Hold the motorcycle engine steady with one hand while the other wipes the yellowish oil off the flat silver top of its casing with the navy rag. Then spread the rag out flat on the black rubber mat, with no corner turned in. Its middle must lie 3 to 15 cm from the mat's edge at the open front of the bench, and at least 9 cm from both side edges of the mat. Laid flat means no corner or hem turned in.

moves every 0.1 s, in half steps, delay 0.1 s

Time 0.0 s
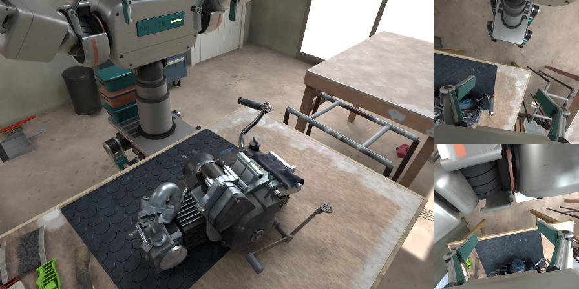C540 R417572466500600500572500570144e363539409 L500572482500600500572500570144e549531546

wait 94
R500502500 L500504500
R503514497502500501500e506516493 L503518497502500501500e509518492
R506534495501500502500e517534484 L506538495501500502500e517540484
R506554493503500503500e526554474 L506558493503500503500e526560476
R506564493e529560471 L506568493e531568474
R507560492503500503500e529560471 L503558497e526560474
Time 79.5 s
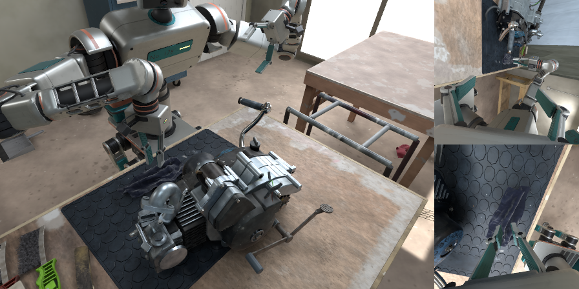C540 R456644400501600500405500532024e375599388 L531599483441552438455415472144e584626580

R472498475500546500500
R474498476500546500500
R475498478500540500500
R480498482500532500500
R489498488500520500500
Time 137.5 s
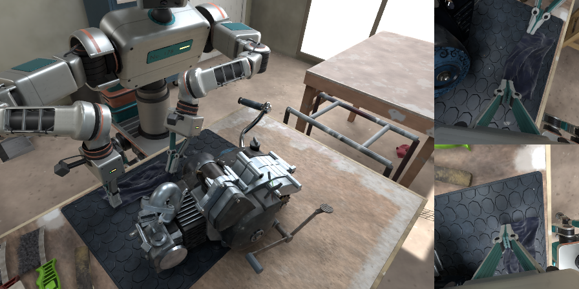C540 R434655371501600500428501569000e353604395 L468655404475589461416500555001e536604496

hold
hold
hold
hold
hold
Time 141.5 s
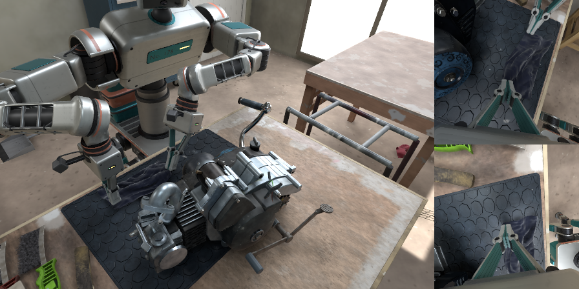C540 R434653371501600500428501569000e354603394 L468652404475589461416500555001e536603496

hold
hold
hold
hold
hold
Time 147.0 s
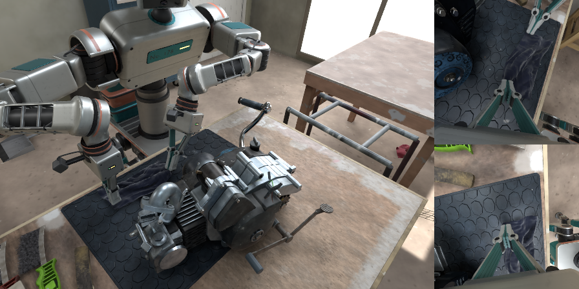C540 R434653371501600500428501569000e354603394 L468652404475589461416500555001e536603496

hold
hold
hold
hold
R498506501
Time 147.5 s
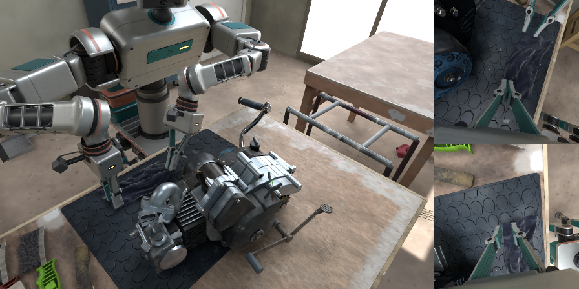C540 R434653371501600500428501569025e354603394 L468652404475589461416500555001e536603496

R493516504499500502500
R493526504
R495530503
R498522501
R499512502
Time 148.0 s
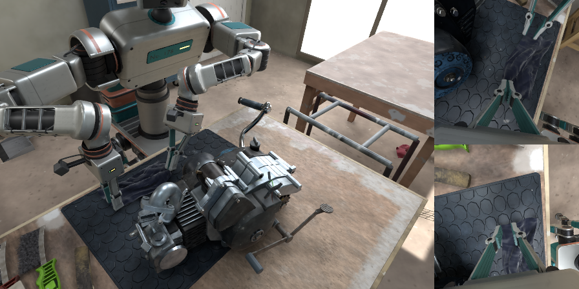C540 R433657372500600500428500569025e353604395 L468652404475589461416500555001e536603496

hold
R500502500
hold
hold
hold
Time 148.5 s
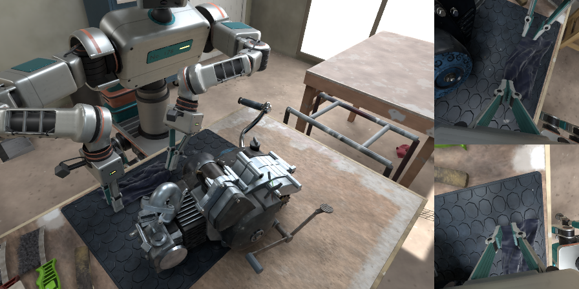C540 R433658372500600500428500569025e352605395 L468652404475589461416500555001e536603496

hold
hold
R500504500
hold
hold
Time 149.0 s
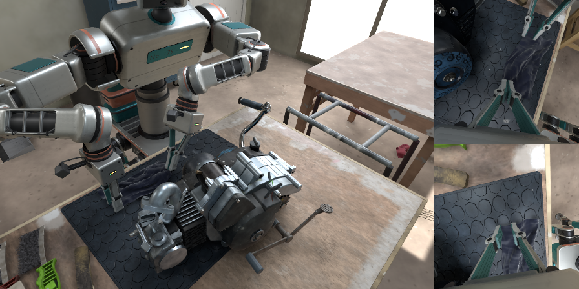C540 R433658372500600500428500569025e353605395 L468652404475589461416500555001e536603496

R500504500500500500490
R500506500500500500490
R500506500500500500490
R500504500500500500492
R500504500500500500493
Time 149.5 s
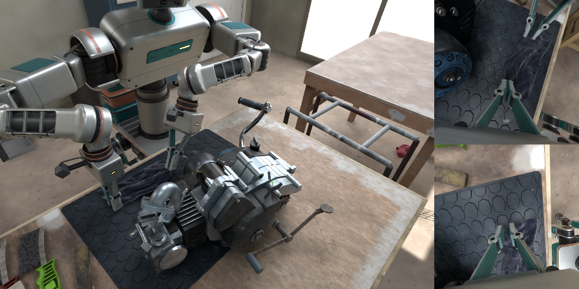C540 R432658372500600500428500569015e353605395 L468652404475589461416500555001e536603496

R501502498500500500495
hold
R500504500
hold
R500504500
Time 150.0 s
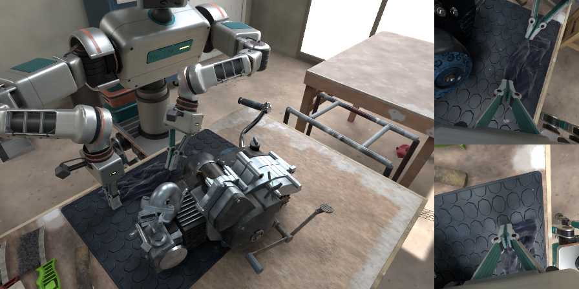C540 R433659372499600500428500569001e353605395 L468652404475589461416500555001e536603496

hold
R500506500
R500500500
R500488500
R500480500
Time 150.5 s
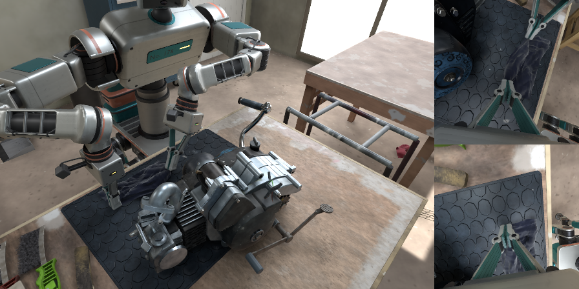C540 R433659372500600500428500570001e353605395 L468652404475589461416500555001e536603496

R500474500
R500476500
R500476500
R500478500
R500484500
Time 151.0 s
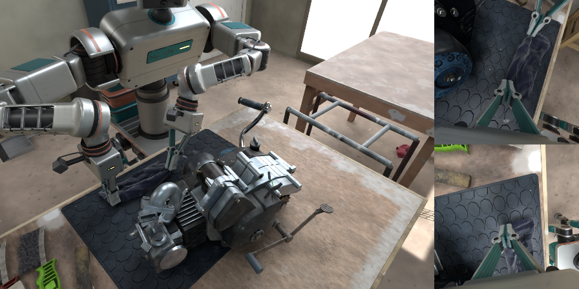C540 R432654372500600500428500570001e353604395 L468652404475589461416500555001e536603496

R500492500
hold
hold
hold
hold
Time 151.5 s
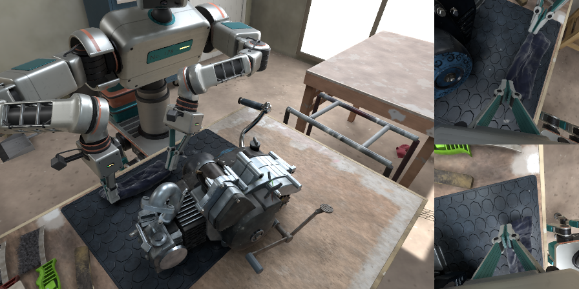C540 R432652372499600500428500569001e353603395 L468652404475589461416500555001e536603496

hold
hold
hold
hold
hold
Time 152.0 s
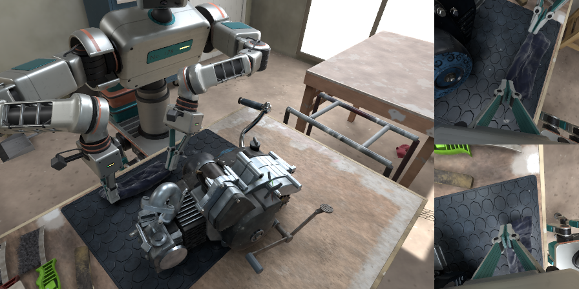C540 R433652372500600500428500569001e353603395 L468652404475589461416500555001e536603496

hold
hold
hold
hold
hold
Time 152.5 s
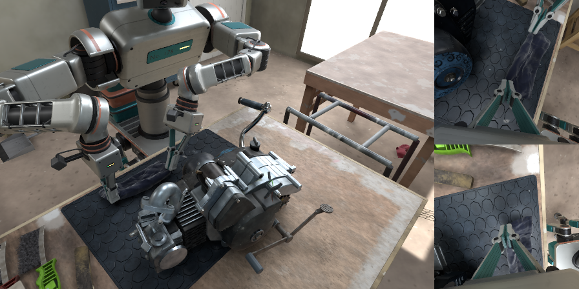C540 R433652372500600500428500569001e353603395 L468652404475589461416500555001e536603496

hold
hold
hold
hold
hold
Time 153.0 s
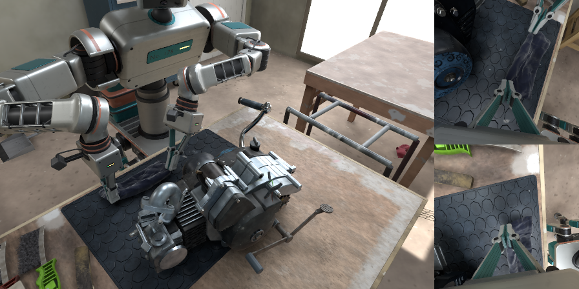C540 R432652372499600500428500569001e353603395 L468652404475589461416500555001e536603496

hold
hold
hold
hold
hold
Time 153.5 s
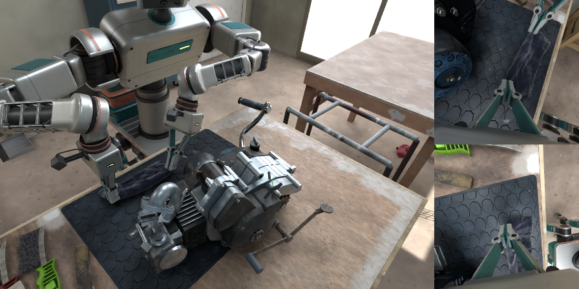C540 R432652372499600500428500569001e353603395 L468652404475589461416500555001e536603496

hold
hold
hold
hold
hold
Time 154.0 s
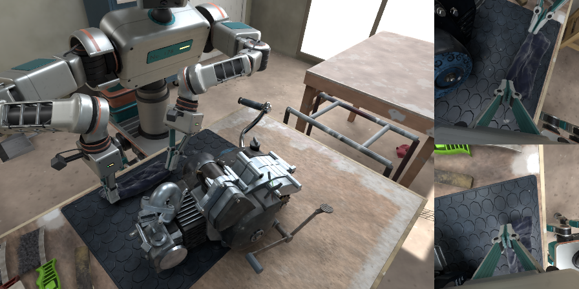C540 R432652372499600500428500569001e353603395 L468652404475589461416500555001e536603496

hold
hold
hold
hold
hold
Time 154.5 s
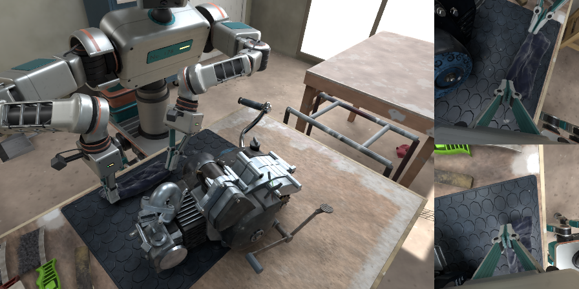C540 R432652372499600500428500569001e353603395 L468652404475589461416500555001e536603496

hold
hold
hold
hold
hold
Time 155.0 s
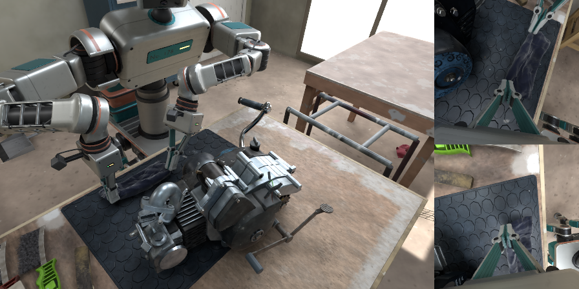C540 R432652372499600500428500569001e353603395 L468652404475589461416500555001e536603496

hold
hold
hold
hold
hold
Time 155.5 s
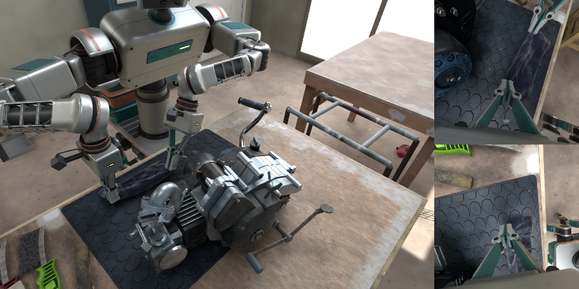C540 R432652372499600500428500569001e353603395 L468652404475589461416500555001e536603496

hold
hold
hold
hold
hold
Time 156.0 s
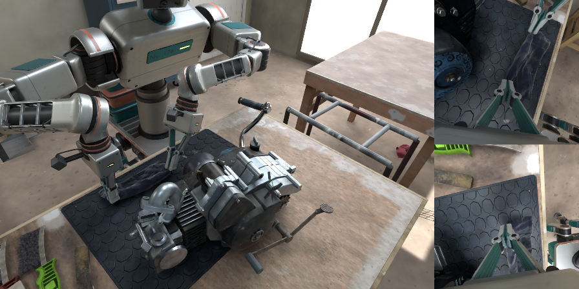C540 R432652372499600500428500569001e353603395 L468652404475589461416500555001e536603496

hold
hold
hold
hold
hold
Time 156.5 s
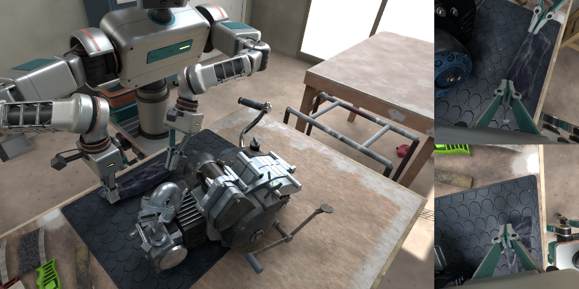C540 R432652372499600500428500569001e353603395 L468652404475589461416500555001e536603496

hold
hold
R501500498
R504502493495500494500 L506500493497498497500
R510502488489500488500 L510500486493496494500e500504500
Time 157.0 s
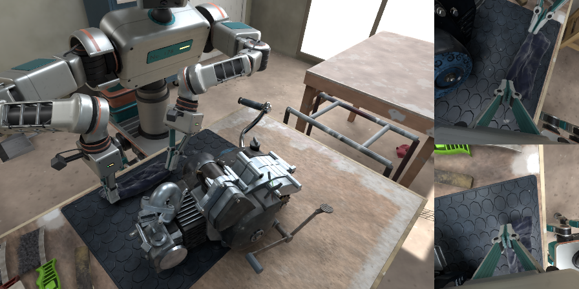C540 R433652372499600500428500569001e353603395 L468652404475589461416500555001e536603496

R514502481482500482500 L516500480488494490500
R518500474477500479500 L519500479487494488500
R521500471474500476500 L522500475487494488500
R521500471474500474500 L523500473487494488500
R520500475478500477500 L520500475486494490500
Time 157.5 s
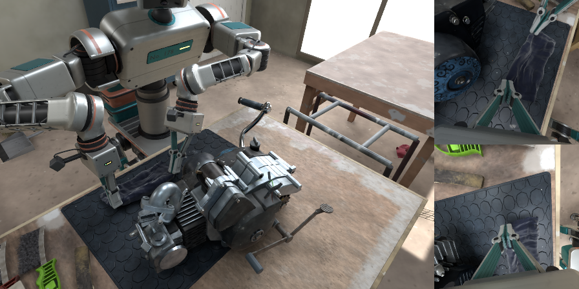C540 R436652367512598487429517568001e348605397 L472652400483587454415510551001e536602496

R516500480483500480500 L518498480488494490500
R510498488489500488500 L512498489492496493500
hold
R501500498 L501500498
hold
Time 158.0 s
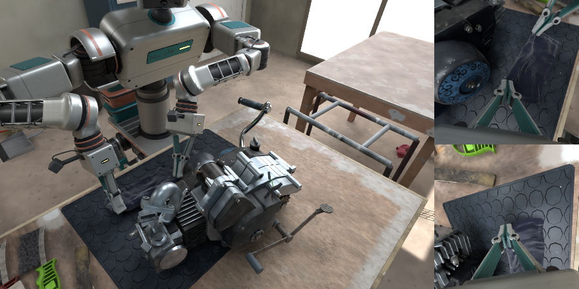C540 R439652364524594475432534565001e343605400 L475652396489584447414519547001e536601496

hold
hold
hold
R503504497 L503506497
R504510493 L504510493e498518499
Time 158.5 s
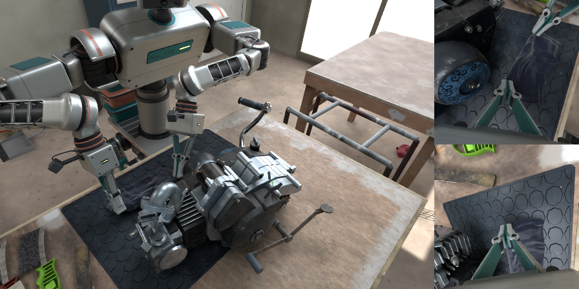C540 R439652363524594475432534565001e343605400 L475652396490584447414519547001e536601496

R505516491 L504516493e498524499
R502518492 L503518497
R498516499 L500516500500498500500
R496514505 L497512503
R496510505 L495508503
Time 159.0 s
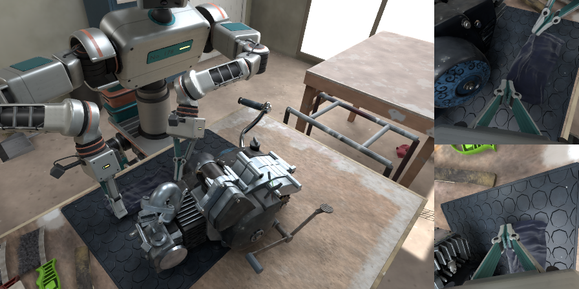C540 R439655362524594475432534565001e343606400 L476655395490584447414519547001e535605495

hold
L499502502
hold
hold
hold
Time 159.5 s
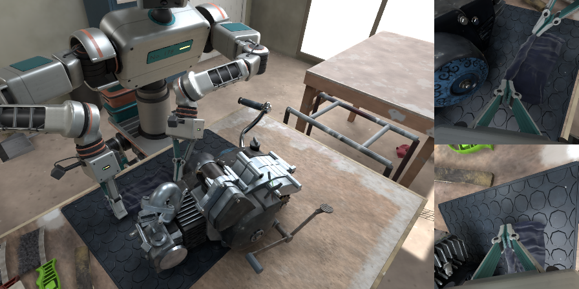C540 R439657363524594475432534565001e343606401 L475656396490584447413519546001e535606495

hold
hold
R500498500
hold
hold
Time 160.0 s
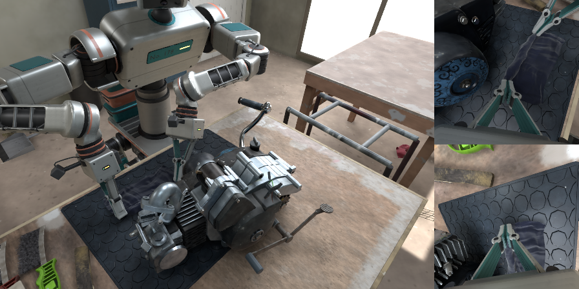C540 R439657363524594475432534565001e343606401 L475656396490584447413519546001e536606495

hold
hold
hold
hold
hold
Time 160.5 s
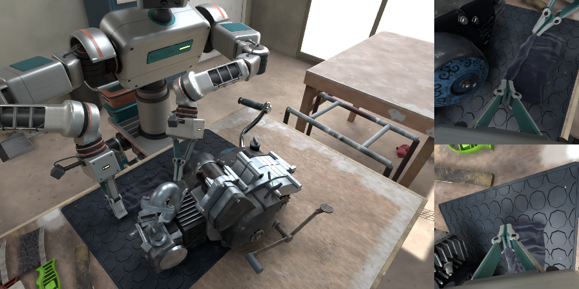C540 R439656363524594475432534565001e343606401 L475656396490584447413519546001e536606495

hold
hold
hold
hold
hold
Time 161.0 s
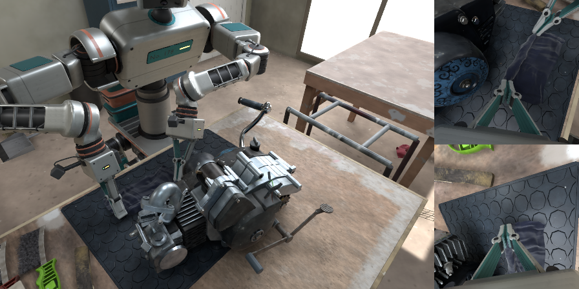C540 R439656363524594475432534565001e343606401 L475656396490584447413519546001e536606495

hold
hold
hold
hold
hold
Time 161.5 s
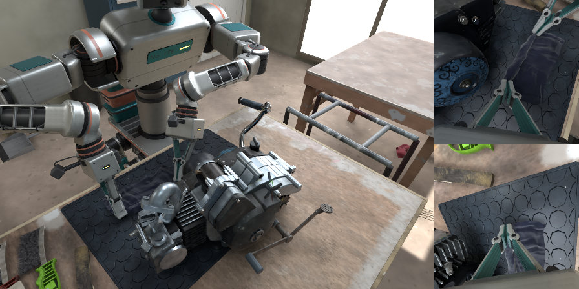C540 R439656363524594475432534565001e343606401 L475656396490584447413519546001e536606495

hold
hold
hold
hold
hold
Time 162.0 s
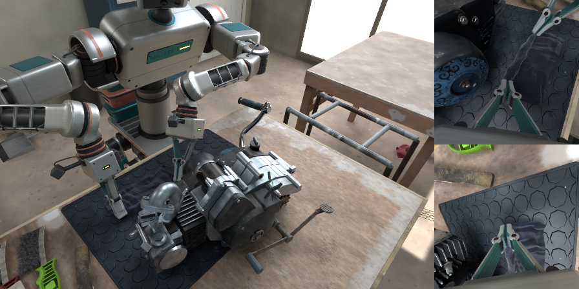C540 R439656363524594475432534565001e343606401 L475656396490584447413519546001e536606495

hold
hold
hold
hold
hold
